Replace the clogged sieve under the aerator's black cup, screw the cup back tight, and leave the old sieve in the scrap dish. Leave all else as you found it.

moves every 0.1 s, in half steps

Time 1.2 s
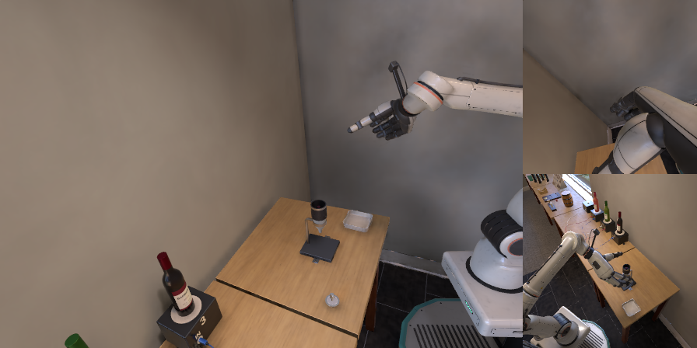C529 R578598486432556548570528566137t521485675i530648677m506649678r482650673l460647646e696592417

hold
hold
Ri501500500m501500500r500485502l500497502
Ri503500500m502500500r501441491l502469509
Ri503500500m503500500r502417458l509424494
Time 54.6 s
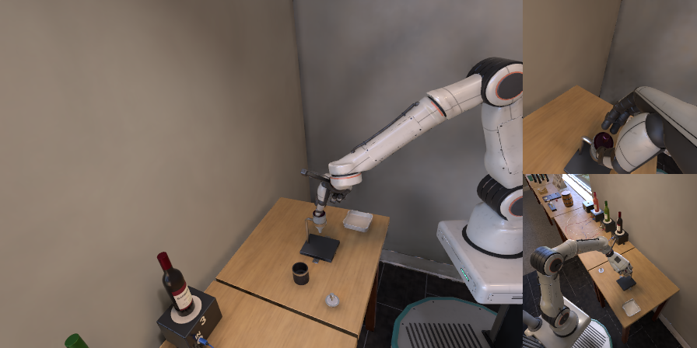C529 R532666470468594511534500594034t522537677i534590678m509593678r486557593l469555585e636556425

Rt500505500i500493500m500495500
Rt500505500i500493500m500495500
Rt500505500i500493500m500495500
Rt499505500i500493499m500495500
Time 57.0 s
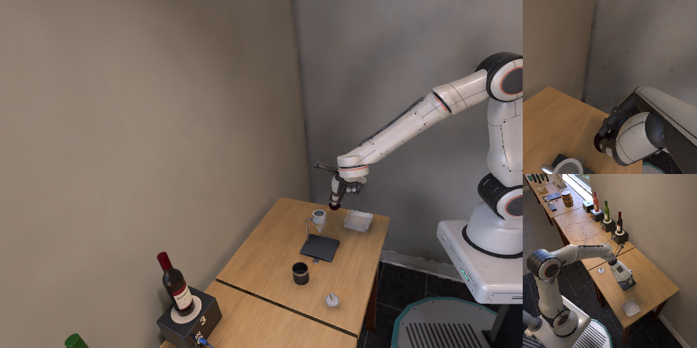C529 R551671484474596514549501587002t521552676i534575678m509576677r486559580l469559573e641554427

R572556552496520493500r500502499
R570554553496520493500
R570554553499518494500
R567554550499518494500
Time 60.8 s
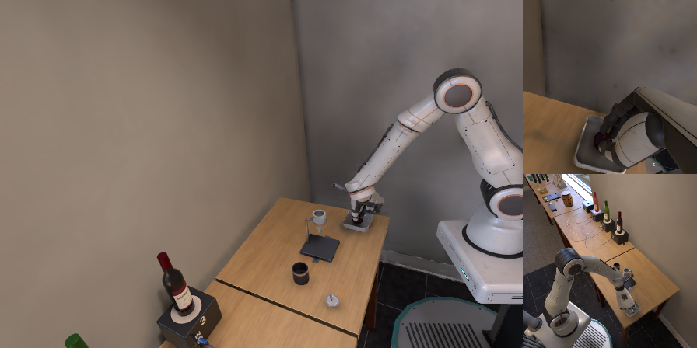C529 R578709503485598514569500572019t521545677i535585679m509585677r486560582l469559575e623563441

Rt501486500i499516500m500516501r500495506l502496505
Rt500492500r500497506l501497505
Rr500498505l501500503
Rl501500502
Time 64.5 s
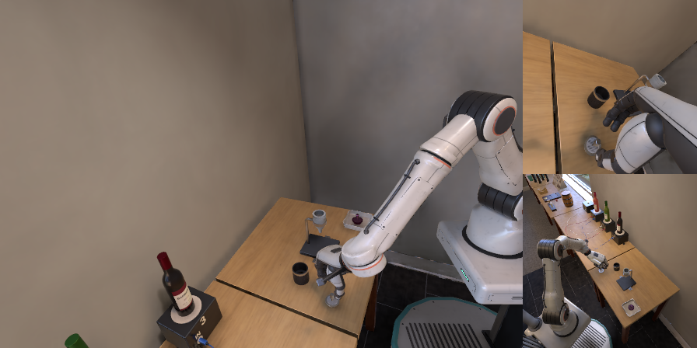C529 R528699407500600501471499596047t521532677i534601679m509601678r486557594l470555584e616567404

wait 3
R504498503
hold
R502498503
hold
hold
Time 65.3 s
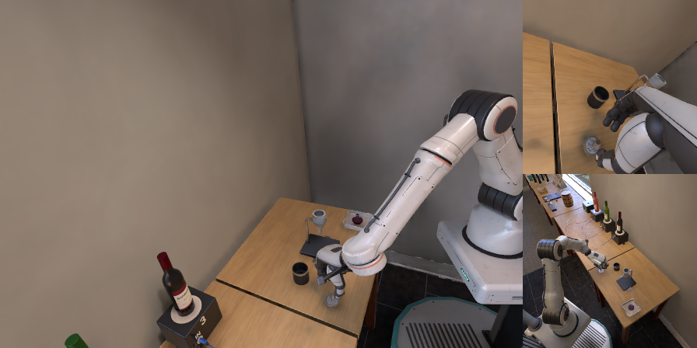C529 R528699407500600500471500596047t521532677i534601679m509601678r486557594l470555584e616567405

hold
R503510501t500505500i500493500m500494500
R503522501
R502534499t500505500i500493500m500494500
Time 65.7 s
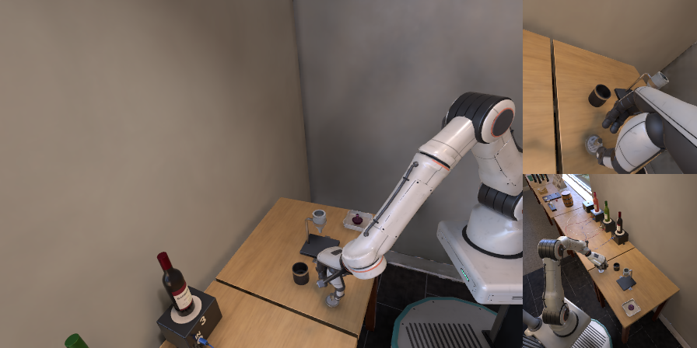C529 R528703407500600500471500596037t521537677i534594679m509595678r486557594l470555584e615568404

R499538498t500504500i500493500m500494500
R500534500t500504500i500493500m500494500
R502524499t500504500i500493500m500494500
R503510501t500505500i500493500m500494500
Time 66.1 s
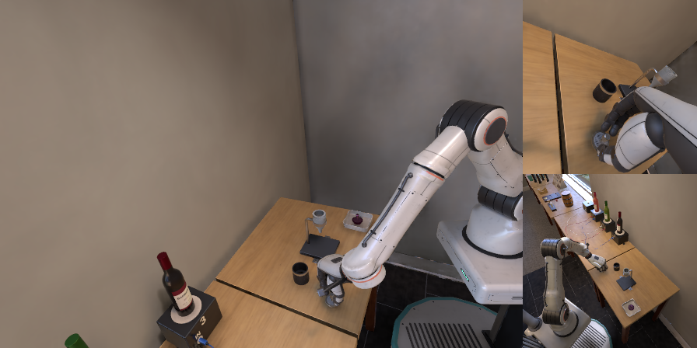C529 R528710406500600500471500596025t521541677i534586679m509588678r486557594l470555584e611571402

Rt500505500i500493500m500494500
Rt500505500i500493499m500494499
Rt500505500i500492499m500494499
Rt500505500i500493500m500494500
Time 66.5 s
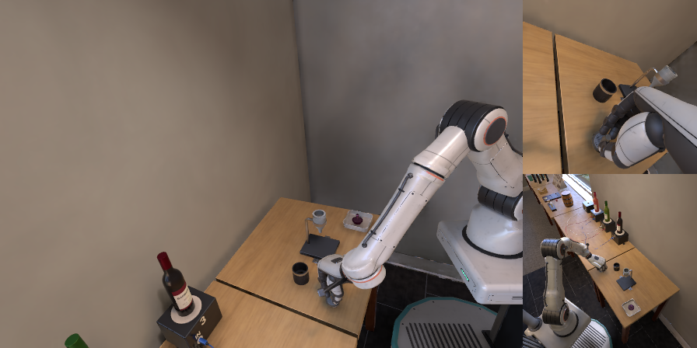C529 R528710406500600500471500596010t522548677i534577678m509580678r486557594l470555584e611571402

Rt500505500i500495500m500495500
Rt500501500i500499500m500495500
Rt500503499i499497499m500499499
Rt500507497i499495498m499498498r500501497l500500498
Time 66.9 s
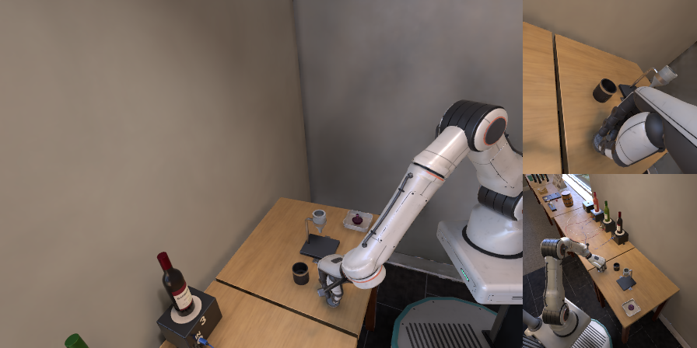C529 R528709406500600500471500596006t521549677i534574679m509577678r486557594l470555584e611571402

Rt501511497i499494498m499498498r500500496l501501496
Rt501509497r500500496
Rt501508498m500496498r500500496l501501496
R503496501r500500496l501501497
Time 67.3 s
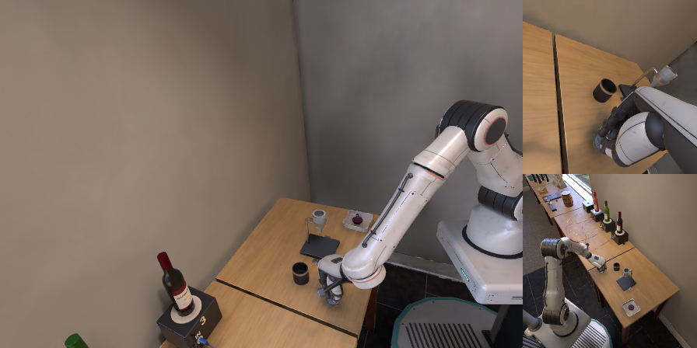C529 R528709406500600500471500596002t521552676i534573678m509577677r486557588l470557579e611571402

R503482501r500500496l501501497
R502462503r500501496l500501497
R501434511500498500500
R504414520r499501496l500501497
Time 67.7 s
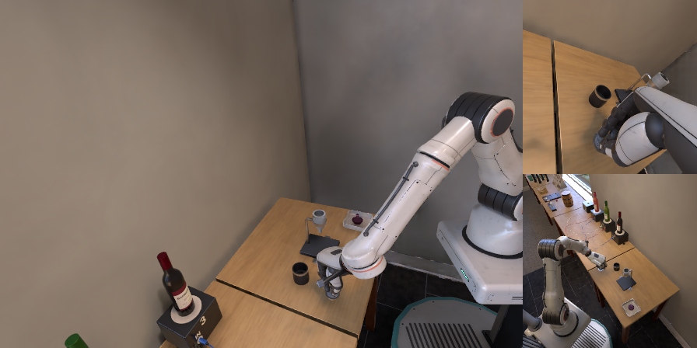C529 R528699408500600500470500595002t521552676i534573678m509577677r486558584l470558576e615568404

R505408538500496500500
R503410555500496500500t501509498i498495498m500495498r499501497l500501497
R503418571500496500500t501510497r500502498
R504426582500496500500t501511497i498494498m500494498r500502498
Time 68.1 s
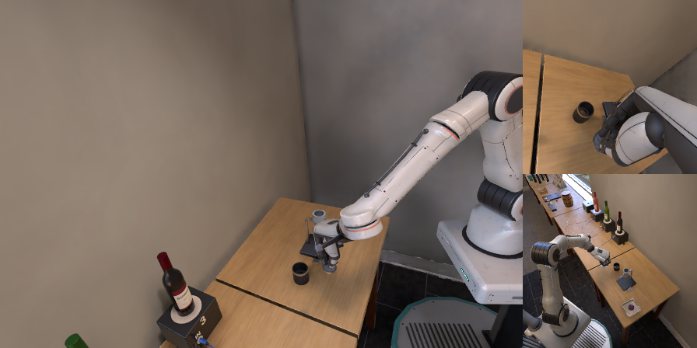C529 R529681420500600500467500594002t521552676i534573678m509577677r486559580l469559573e627560412

R505432587500496500500r500502499
R506430588502494499500r499502499
R506432588502494499500
R505430587
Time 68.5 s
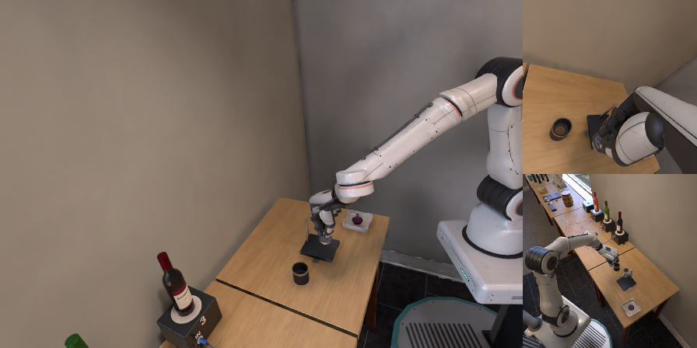C529 R530666439500600499463501593002t521552676i534572678m509577678r485561580l469559572e638555420

R504432585503496501500
R505430587503494501500
R506432588
R505440587502496499500
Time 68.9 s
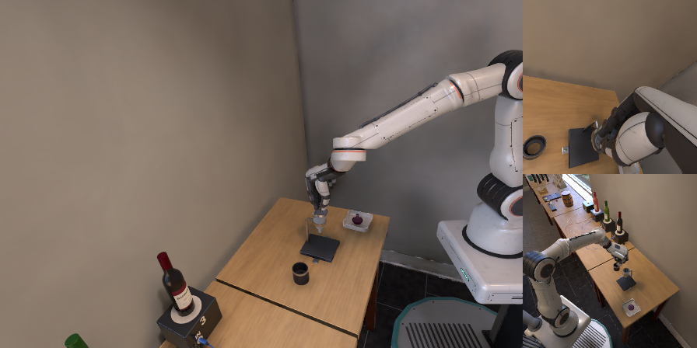C529 R530651458500600499460501592002t521552676i534572678m509577678r485561580l469559572e646553424

R504472582
R505512571501498502500
R502536545501498502500
R503540517
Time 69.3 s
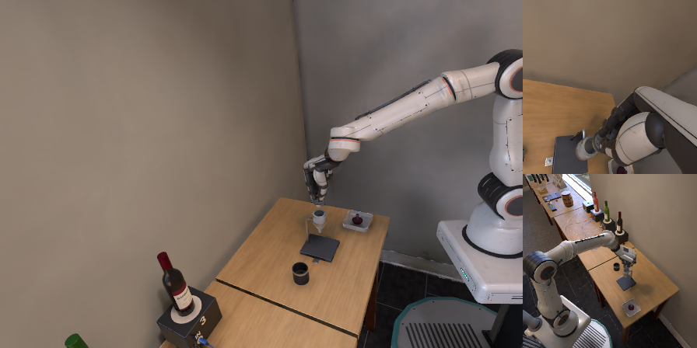C529 R531654471500600499457501590002t521552676i534572678m509577678r485561580l469559572e646553426

R502526499
R501508497503500501500t501509497i498495498
Rt501510497i498494498
Rt501507498i499496498
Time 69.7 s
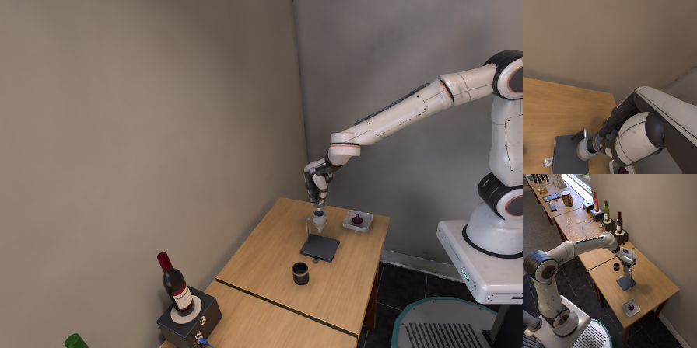C529 R531656471500600500457500590002t522552676i534572678m509577678r485561580l469559572e645553426

Rm499495498
hold
Rt500508498
R502498499
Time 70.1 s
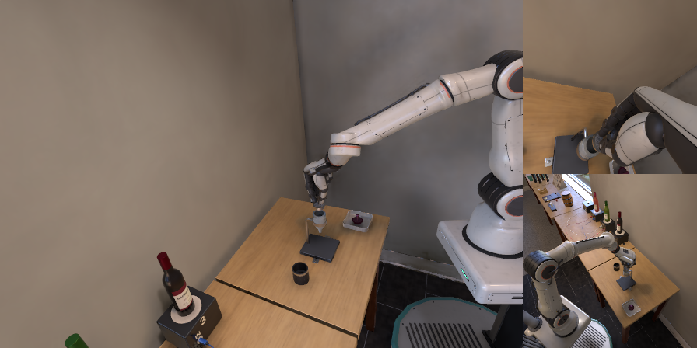C529 R531656471500600500457500590002t522551676i534573678m509576678r485561580l469559572e645553426

hold
hold
hold
R499514498
R496528497
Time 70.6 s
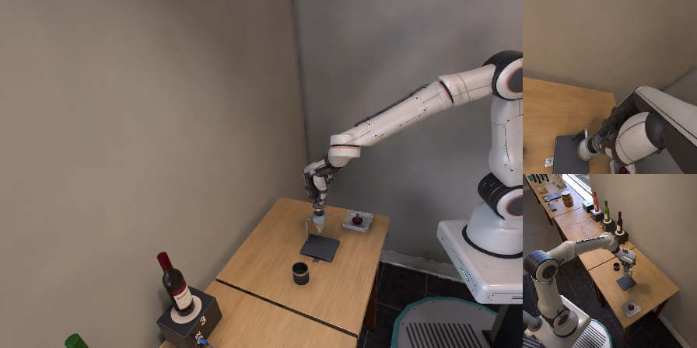C529 R530658470500600500457500590002t522551676i534573678m508576678r485561580l469559572e644554426

R499530498
R500522500
R502516499
R503516501
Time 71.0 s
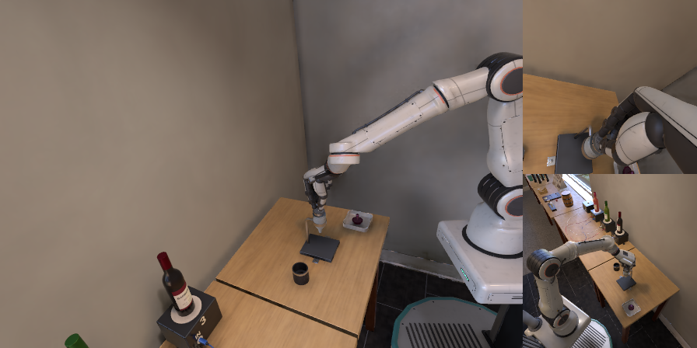C529 R530663470500600500457500590002t522551676i534573678m508576678r485561580l469559572e641554427

R503516501
R501514502
hold
hold
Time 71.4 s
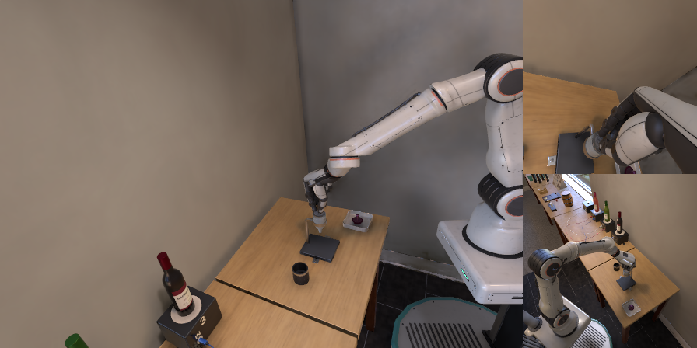C529 R530666470500600500457500590002t522551676i534572678m508576678r485561580l469559572e640555427

R502500499
hold
Rt499506498i499497499m500497498
Rt500502500i500499500m500499500
Rt500499500i500501500m500501500
Rt500499500i500501500m500501500
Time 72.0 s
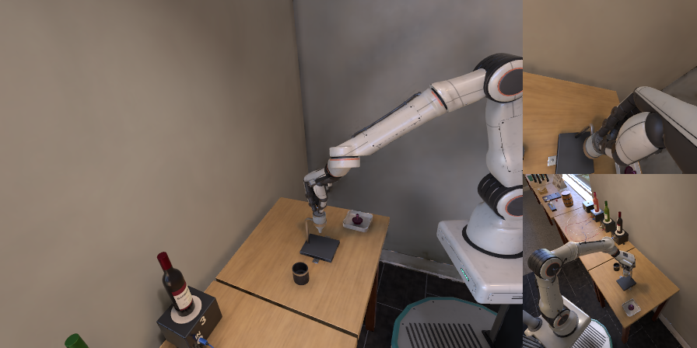C529 R530666470500600500457500590004t522550677i534573678m508577678r485561580l469559572e640555427

Rt500498500i500502500m500502500
R503498501t500498500i500503500m500503500
R503498501t500495500i501510501m500508500r500499502l500499502
Rt500490500i500518501m500513500r500500505
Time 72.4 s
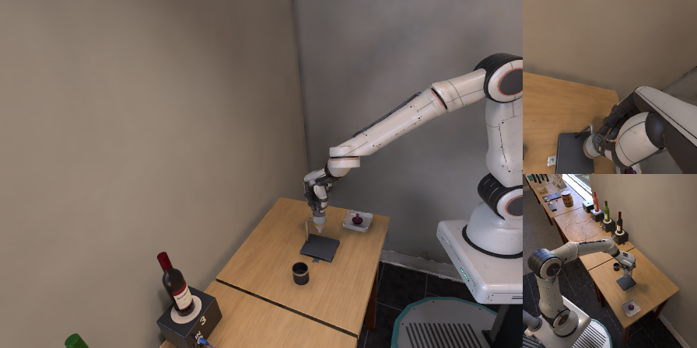C529 R530666470500600500457500590015t521546677i535580678m508583678r485560581l469558573e640554427

Rt500486500i499517500m500516500r500499506l501497507
Rt500483500i499518499m500517500r500499504l501499505
Rt500483500i499517500m500517501r501496506l501499503
Rt500482500i500518500m500517500r500497505l501500502
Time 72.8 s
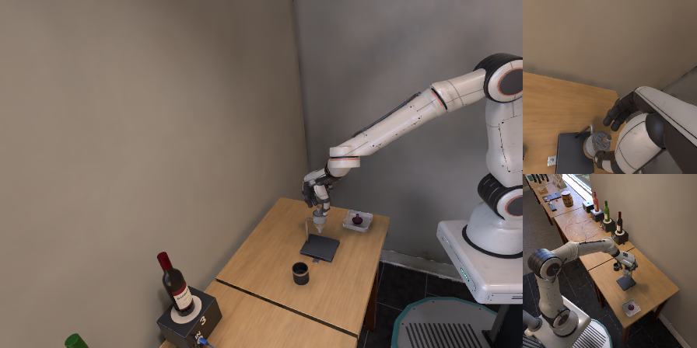C529 R530666470500600500457500590058t521526677i534604678m509605678r486557588l469556579e640554427

Rt500482500i500518500m500517500r500499506l500500502
Rt500484500i500516500m500515500r500500503l500500502
Rt500492500r500500503l500500502
Rt500498500l501500502
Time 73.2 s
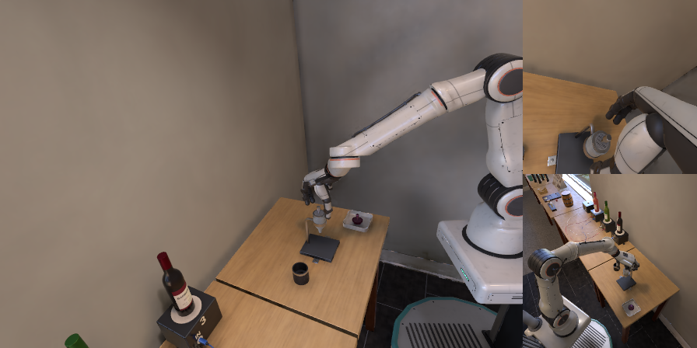C529 R530666470500600500457500590093t521509677i534623678m509623678r486557594l469556582e640554427

Rl501500502
Rl501500502
hold
Rl500499501
R503496501
R503484501
R499470498
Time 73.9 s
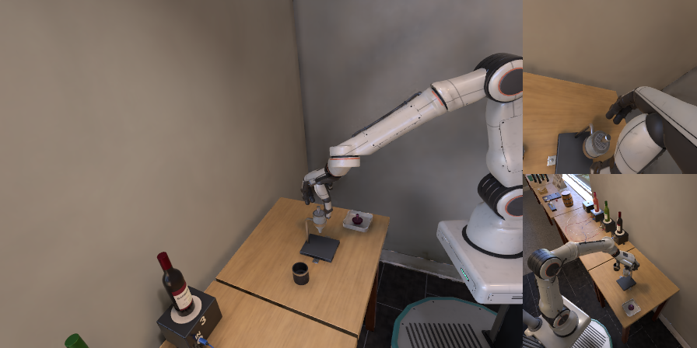C529 R530665470500600500457500591093t521509677i534623678m509623678r486557594l469555584e641554427

R487456493500496500500
R472458486500490500500
R447492475500484500500
R425532464500478500500
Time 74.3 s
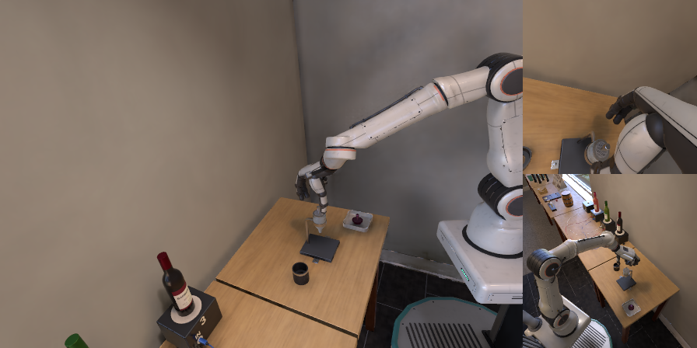C529 R523658467500600500451500587093t521509677i534623678m509623678r486557594l469555584e639555427

R423554451500476500500
R433556441499474503500
R451554429499474503500
R467556420499474503500
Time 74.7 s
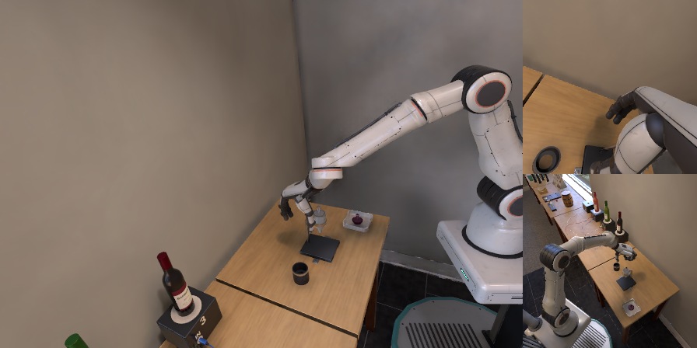C529 R508670455501600500436501577093t521509677i534623678m509623678r486557594l469555584e626559426

R481560417499474503500
R490570421499474503500
R496580436499476503500
R499584457497480502500
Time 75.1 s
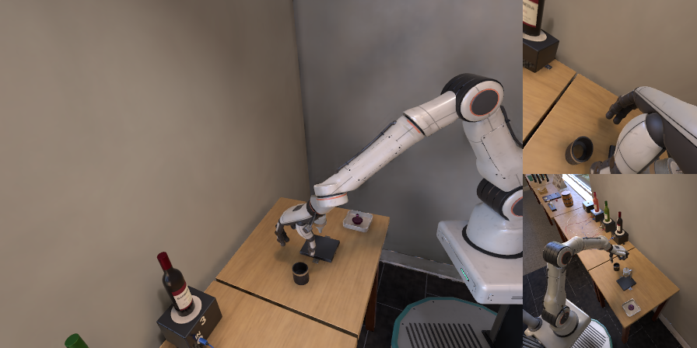C529 R505685438501600501422500563093t521509677i534623678m509623678r486557594l469555584e619563422

R502570478497484502500
R502550492498490501500
R503524498
hold
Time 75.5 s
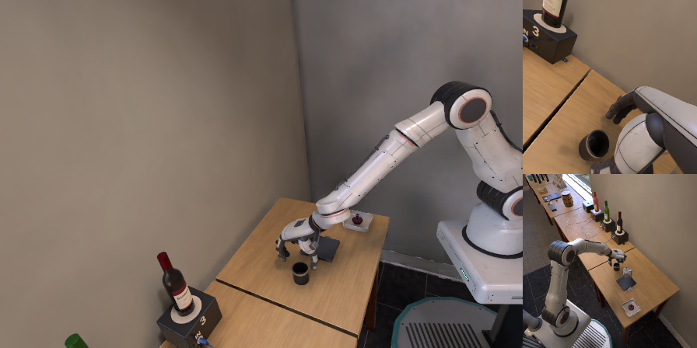C529 R505697435501600500418500557093t521509677i534623678m509623678r486557594l469555584e614566422

hold
hold
R501514502t500502500i500498500m500497500
R501530502t500504500i500496500m500495500
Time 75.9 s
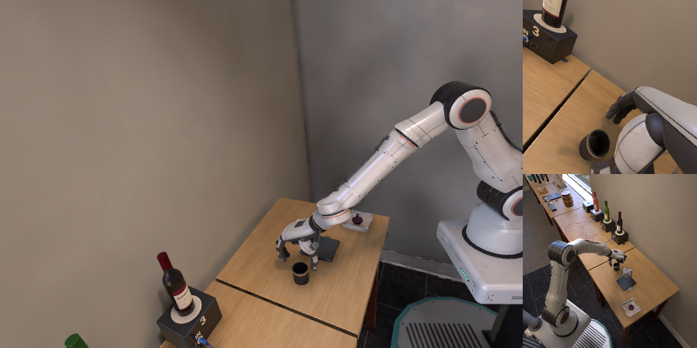C529 R505698435500600500418500557092t521510677i534623678m509622678r486557594l469555584e614566422

R502544503m500495500
R502548503t500504500i500496500m500495500
R503542501t500503500i500496500m500495500
R503530501t500503500i500496500m500495500
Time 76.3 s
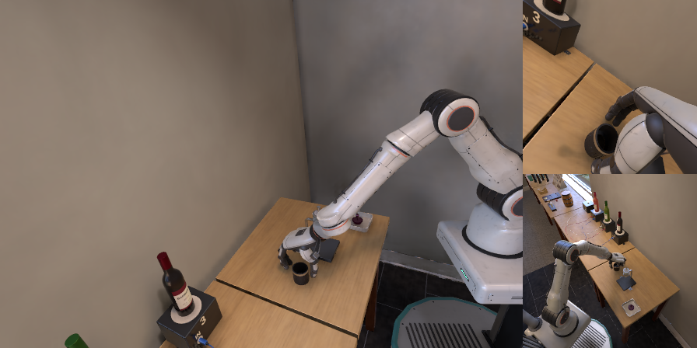C529 R505708435501600500418501557081t521514677i533617678m508616678r486557594l469555584e608570422

R501514502t500504500i500495500m500495500
Rt500504500i500495500m500495500
Rt500504500i500495500m500494500
Rt500504500i500495500m501494500
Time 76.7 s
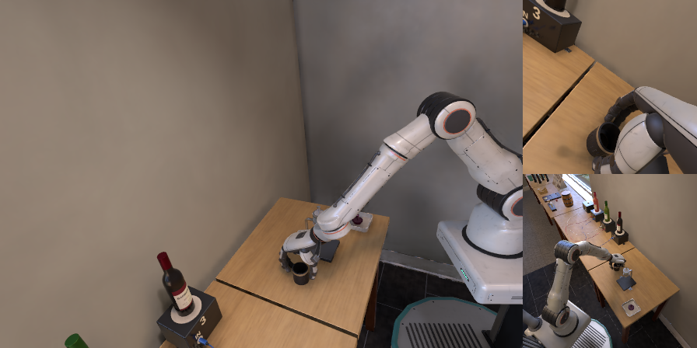C529 R505710436501600500418500557070t521519677i533611678m508609678r486557594l469555584e607571422

Rt500504500i500494500m501494500
Rt500504500i500494500m500494500
Rt500505500i500494500m500494500
Rt500505500i500494500m500494500
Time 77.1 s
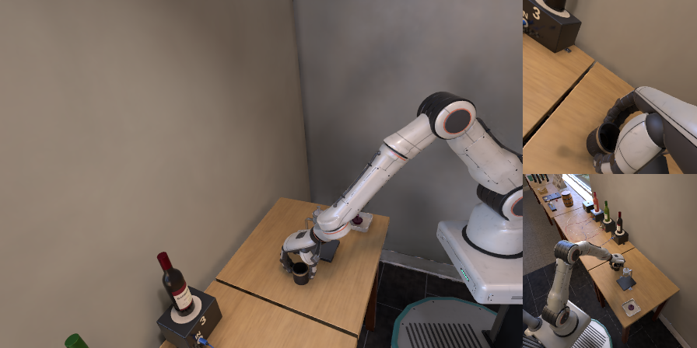C529 R505710436501600500418500557058t522524677i533604678m509601678r486557594l469555584e607571422

Rt500505500i500494500m500494500
Rt500500499i500494500m500499500
Rt500508499i500496499m500496498r500500499
Rt501524496i499491498m499490496r500501496l501501497
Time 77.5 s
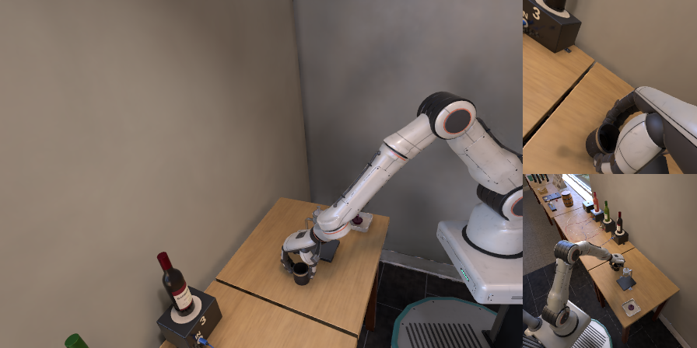C529 R505710436500600500418500557053t521524677i534599679m509598678r486557594l469555584e607571422

Rt503538491i498485496m499484494r500500496l501501496
Rt503541489i498482495m499482493r500500496
R502496499t503541489i498480495m499480493r500500496l501501496
R503480501500496500500r500500496
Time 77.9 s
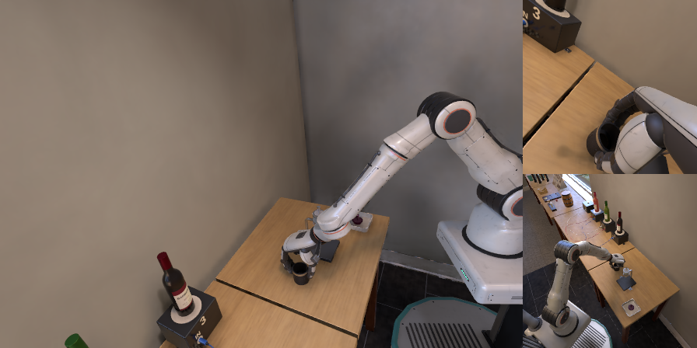C529 R505710435501600500418500557050t522528677i534599678m508598678r486557589l470557580e607571422

R503462501500492500500m500480493r500501496l501501497
R504444503498482501500r500501496l500501497
R504434503500472500500
R504436503500470500500r499501496l500501497
